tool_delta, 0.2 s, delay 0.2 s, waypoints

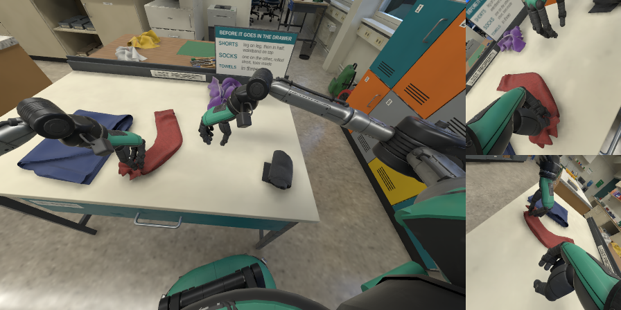R -34 366 340, 1 100 -1, -98 1 19, 28, tips 15 25 124, 21 68 126, 4 68 126, -13 69 122, -27 70 109. L -264 402 263, -9 98 -18, -48 -20 -85, 0, tips 14 -40 125, 21 -52 126, 3 -51 125, -13 -47 121, -27 -49 110. Base. Head -17 41. Camera 1226, 5 79 62, 100 -6 0

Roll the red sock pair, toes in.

R500500500500500500499t500501501i500500500r500500500l500500500 L500490486479499500500t507461478i497523488m502511494r500499500l500500500 B500501500
